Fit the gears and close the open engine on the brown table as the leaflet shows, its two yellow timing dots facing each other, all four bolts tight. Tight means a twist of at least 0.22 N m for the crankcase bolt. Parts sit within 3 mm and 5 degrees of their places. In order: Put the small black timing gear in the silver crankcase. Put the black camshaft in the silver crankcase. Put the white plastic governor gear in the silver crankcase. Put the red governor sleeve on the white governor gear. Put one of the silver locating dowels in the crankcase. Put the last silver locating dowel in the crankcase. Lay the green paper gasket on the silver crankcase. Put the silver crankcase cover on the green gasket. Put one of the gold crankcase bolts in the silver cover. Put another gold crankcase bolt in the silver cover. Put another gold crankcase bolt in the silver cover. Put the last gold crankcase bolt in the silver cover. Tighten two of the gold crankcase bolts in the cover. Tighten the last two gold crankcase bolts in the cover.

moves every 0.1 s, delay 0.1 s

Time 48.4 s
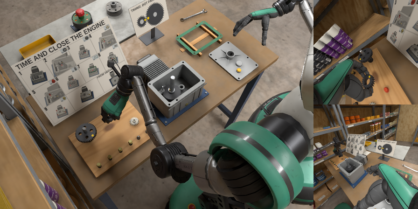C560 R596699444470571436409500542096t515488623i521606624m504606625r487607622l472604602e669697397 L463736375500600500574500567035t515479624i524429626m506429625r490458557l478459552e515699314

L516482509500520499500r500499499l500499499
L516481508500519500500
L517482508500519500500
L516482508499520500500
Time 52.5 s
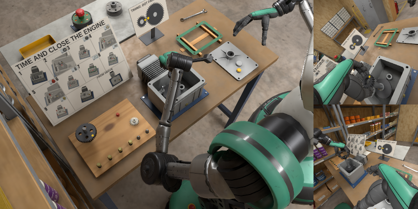C560 R596699444470571436409500542096t515488623i521606624m504606625r487607622l472604602e669697397 L520713408499600500520500402035t515479624i524429626m506429625r490458556l478458551e508697307

L500505499500501500500
L500505499
L500505500
L499505500
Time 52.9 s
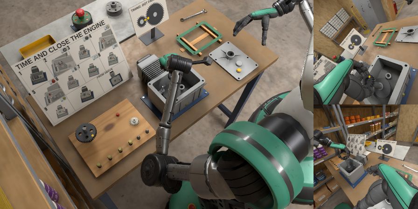C560 R596699444470571436409500542096t515488623i521606624m504606625r487607622l472604602e669697397 L520715408500600500519500402035t515479624i524429626m506429625r490458556l478458551e509698306

L500505500
L500504500
L500504500
hold
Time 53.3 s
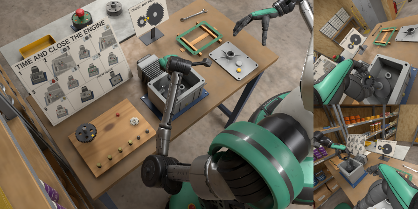C560 R596699444470571436409500542096t515488623i521606624m504606625r487607622l472604602e669697397 L520717408499600500519500402035t515480624i524430626m506429625r490458556l478458551e509698306

hold
hold
L501501500t504477494r500499500
L501504500
L501508500
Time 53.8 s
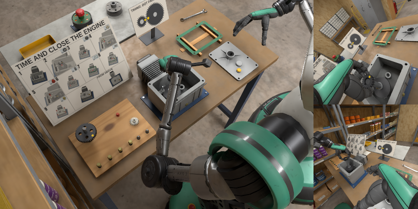C560 R596699444470571436409500542096t515488623i521606624m504606625r487607622l472604602e669697397 L520717408499600500519500402035t515480624i524430626m506429625r490457556l478458551e509698306

L501512500
L502515500
L502518500
L502518500
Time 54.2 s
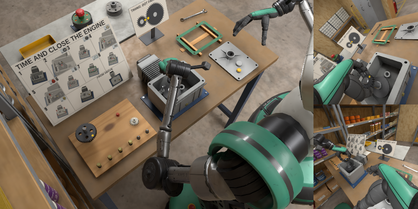C560 R596699444470571436409500542096t515488623i521606624m504606625r487607622l472604602e669697397 L520722408499600500519500402035t515480624i524430626m506429625r490457556l478458551e510699304

L502518500
L502516500
L502514500
L502510500
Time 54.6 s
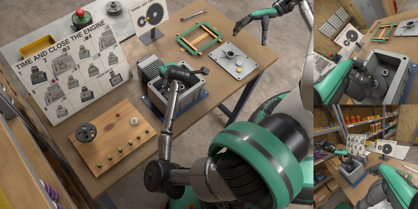C560 R596699444470571436409500542096t515488623i521606624m504606625r487607622l472604602e669697397 L520729408499600500519500402035t515480624i524430626m506429625r490457556l478458551e511700302

L502506500
hold
hold
L503500500
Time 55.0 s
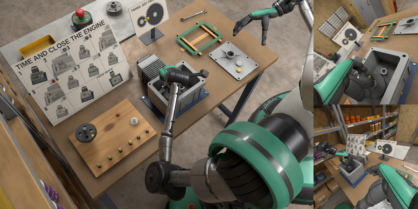C560 R596699444470571436409500542096t515488623i521606624m504606625r487607622l472604602e669697397 L519732408499600500519500402035t515480624i524430626m506429625r490457556l478458551e512701302

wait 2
L502500500
L502501500
L502503500
L502504500
L503505500
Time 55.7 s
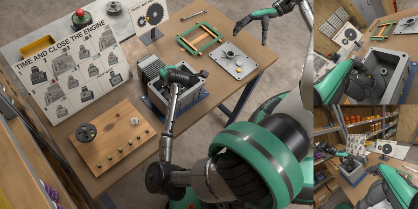C560 R596699444470571436409500542096t515488623i521606624m504606625r487607622l472604602e669697397 L520733408499600500519500402035t515480624i524430626m506429625r490457556l478458551e512701301

L503506500
L503506500
L502506500
L503505500
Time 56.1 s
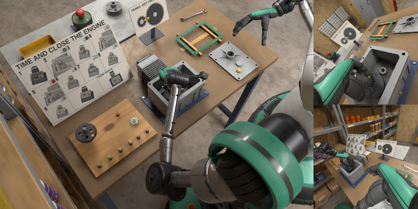C560 R596699444470571436409500542096t515488623i521606624m504606625r487607622l472604602e669697397 L520735408499600500519500402035t515480624i524430626m506429625r490457556l478458551e513702301

L503505500
L503505500
L502504500
L502503500
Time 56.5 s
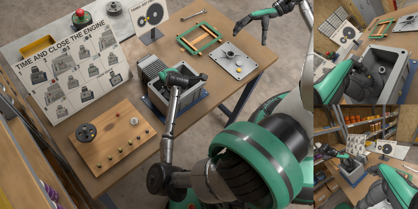C560 R596699444470571436409500542096t515488623i521606624m504606625r487607622l472604602e669697397 L520737408499600500519500402035t515480624i524430626m506429625r490457556l478458551e513702301

hold
hold
hold
L500499500
hold
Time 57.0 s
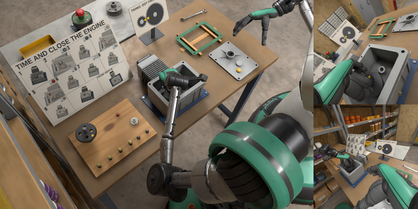C560 R596699444470571436409500542096t515488623i521606624m504606625r487607622l472604602e669697397 L520737408499600500519500402035t515480624i524430626m506429625r490457556l478458551e513702301

hold
L501500500
L500499500
hold
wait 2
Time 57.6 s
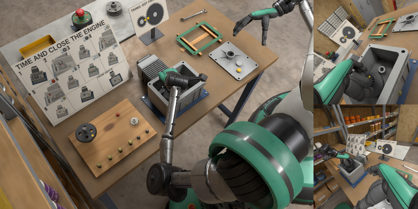C560 R596699444470571436409500542096t515488623i521606624m504606625r487607622l472604602e669697397 L519737408499600500519500402035t516480624i524429626m506429625r490457556l478458551e513702301

L501500500t502484497i499509498m500507498
Lt501495499i500503499m500502499
Lt500501500i500499500m500499500
Lt500501500i500499500m500499500
Lt500501500i500498500m500498500
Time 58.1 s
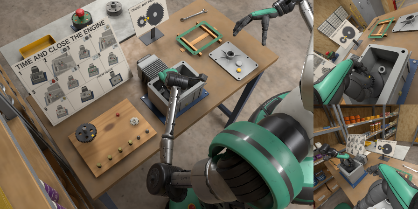C560 R596699444470571436409500542096t515488623i521606624m504606625r487607622l472604602e669697397 L520737408499600500519500402040t515482624i524427626m506427625r490457556l478458551e513702301

Lt500502500i500498500m500498500
Lt500505500i500493500m500493500r500501502l500501501
Lt500505500r500503503l500502504
Lt500502500r500503504l500501503
Lr500501506l501501505
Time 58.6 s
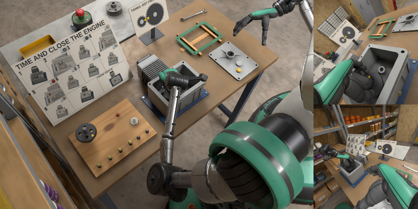C560 R596699444470571436409500542096t515488623i521606624m504606625r487607622l472604602e669697397 L520737408499600500519500402051t515487624i524421626m506421625r490460559l478460554e513702301

hold
L501498500r500501503l500500503
L502495500r500500502l500500502
L502489500r500500502
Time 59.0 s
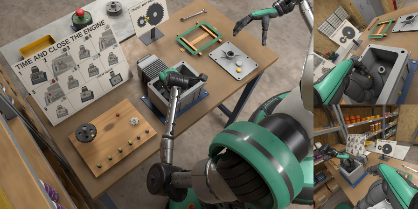C560 R596699444470571436409500542096t515488623i521606624m504606625r487607622l472604602e669697397 L520737408499600500519500402051t515486624i524421626m506420625r490460564l478460558e513702301

L500481500
L499469500l501500501
L499460499
L500456500
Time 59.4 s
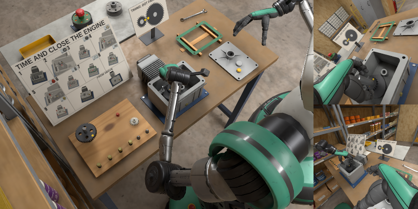C560 R596699444470571436409500542096t515488623i521606624m504606625r487607622l472604602e669697397 L520728408499600500519500402051t515486624i524421626m506420625r490460566l479461559e512701302

L501459500
L500469500
L500481500
L500491500
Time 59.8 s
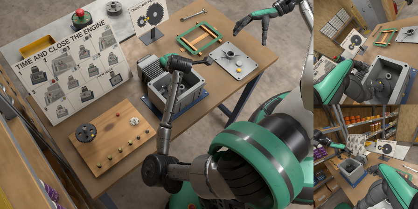C560 R596699444470571436409500542096t515488623i521606624m504606625r487607622l472604602e669697397 L520713408499600500519500402051t515486624i524421626m506420625r490460566l479460559e509698307

hold
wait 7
Lt500503501i499495501m499506498
Lt500511501i497486501m499521487
Lt500520500i495480500m499532468
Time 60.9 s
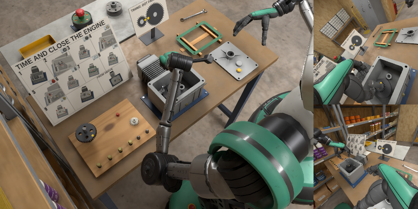C560 R596699444470571436409500542096t515488623i521606624m504606625r487607622l472604602e669697397 L520712408499600500519500402051t515487625i523419626m506422625r490460566l479460559e509697308

Lt500521498i494481497m500525460
Lt500514497i495488497m501513470
Lm501504485
Lm501502493
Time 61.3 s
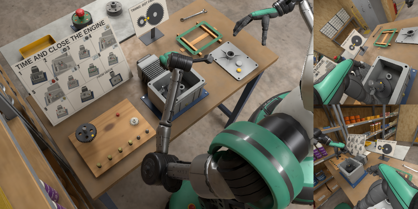C560 R596699444470571436409500542096t515488623i521606624m504606625r487607622l472604602e669697397 L520712408499600500519500402069t515510624i517396624m506455583r490460566l479460559e509697308

Li499500500m500500494
Lt500501500m500500496
hold
L499499500501500500500
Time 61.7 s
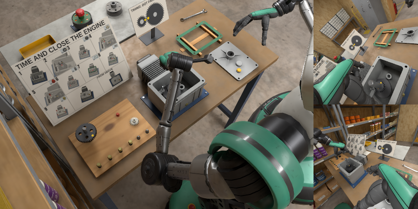C560 R596699444470571436409500542096t515488623i521606624m504606625r487607622l472604602e669697397 L520712408499600500519500402072t515512623i515394624m506456574r490460566l479460559e509697308

L495498497502500501500
L488498492504500502500t500491501i500504501
L477497485507499503500t500486502i500509502
L468497480510498504500t500485501i500511501
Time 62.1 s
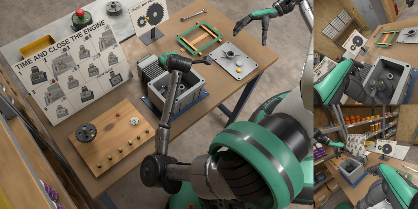C560 R596699444470571436409500542096t515488623i521606624m504606625r487607622l472604602e669697397 L518711407498600503519503402069t515510624i515395624m506457574r490460566l479460559e508697305

L463498476512498505500t500488500i500513500
L460500474512498506500t500490500i500512500
L458501472512498508500t500488500i500512500
L457501472512497509500t500487500i500513500
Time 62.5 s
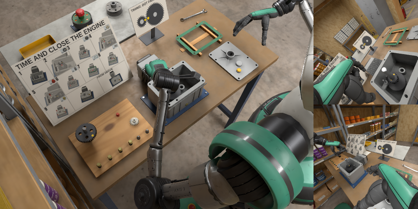C560 R596699444470571436409500542096t515488623i521606624m504606625r487607622l472604602e669697397 L501711397489597520521521405041t515491625i515414625m506457574r490460566l479460559e504695281

L459502473512497510500t500489500i500512500
L460503475510497510500t500499500i500504500
L461505476507498509500t500496499i500506499m500500499
L459507476504497506500t500499500i500503500m500500501
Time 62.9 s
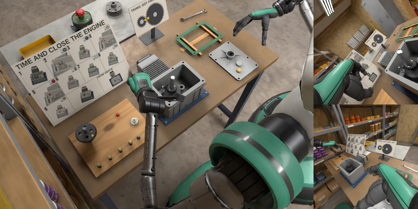C560 R596699444470571436409499542096t515488623i521606624m504606625r487607622l472604602e669697397 L485711386475591533520538410025t515481625i515425625m506457574r490460566l479460559e504689263

L457509476498497502500t500496500i500504500m500500501
L456509477493497499500t500495499i500505499m500499500
L456508478490497496500t499500500i499500500
L457508478489497493500t500497500i500503500
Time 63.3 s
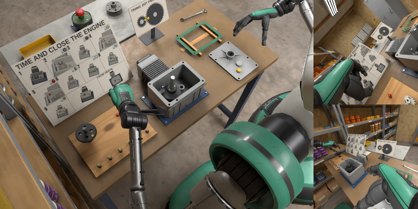C560 R596699444470571436409499542096t515488623i521606624m504606625r487607622l472604602e669697397 L470714377472591530522537410019t515477624i515430625m506457574r490460566l479460559e501681257

L456508477488497491500t500502501i500498501m500500501
L455508476488498490500t500501500i500499500
L456509477489498490500t500501500i500499500
L459512479491498489500
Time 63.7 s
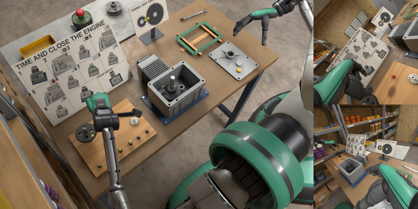C560 R596699444470571436409500542096t515488623i521606624m504606625r487607622l472604602e669697397 L450718365484598513529517406019t515477624i515429625m506456574r490460566l479460559e493670258

L463515481492498489500
L468516484493498491500
L478512489494498494500
L487508493497499496500
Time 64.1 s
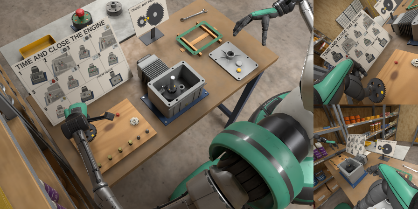C560 R596699444470571436409500542096t515488623i521606624m504606625r487607622l472604602e669697397 L438723358497600503533504406019t515477624i515429625m506456575r490460566l479460559e492672263

hold
hold
hold
L500500500
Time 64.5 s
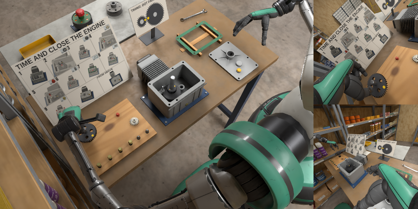C560 R596699444470571436409500542096t515488623i521606624m504606625r487607622l472604602e669697397 L435725356500600501534501406019t515477624i515429625m506456575r490460566l479460559e491673266

hold
L500502500
L501505500
L502511500499500500500
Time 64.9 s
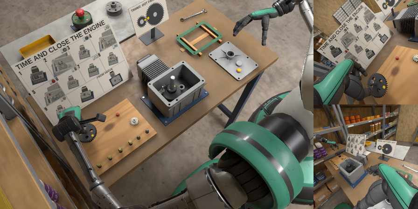C560 R596699444470571436409500542096t515488623i521606624m504606625r487607622l472604602e669697397 L434726356500600501534501406019t515477624i515429625m506456575r490460566l479460559e491673266

L502516500499499500500
L502517500
L501516500
L500512500
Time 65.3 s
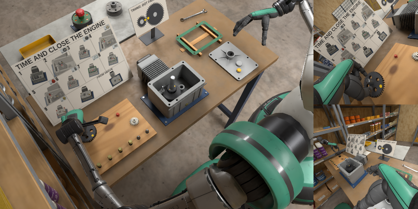C560 R596699444470571436409500542096t515488623i521606624m504606625r487607622l472604602e669697397 L435732356500600500535500406019t515477624i515429625m506456575r490460566l479460559e492675267

L500508500
hold
hold
L500500500
